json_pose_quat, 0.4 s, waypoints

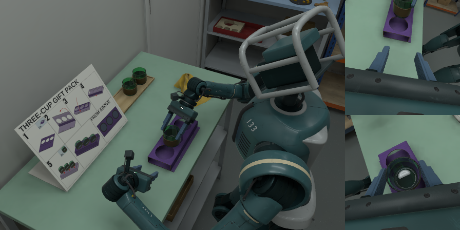R 400 -122 948, 36 63 -68, 87 -49 0, 67. L 435 102 975, -21 -78 -59, -97 25 1, 55. Base. Camera 206 772 1914, 15 -71 -69, -98 -21 0
{"right": {"position": [0.400, -0.122, 0.948], "rotation": [0.199, -0.792, -0.463, -0.345], "gripper": 0.067}, "left": {"position": [0.435, 0.102, 0.975], "rotation": [0.362, 0.548, -0.702, 0.274], "gripper": 0.055}, "base": [0.000, 0.000, 0.000]}

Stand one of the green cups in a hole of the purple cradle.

{"right": {"position": [0.403, -0.110, 0.948], "rotation": [0.193, -0.801, -0.449, -0.347], "gripper": 0.058}, "base": [-0.001, 0.000, 0.000]}
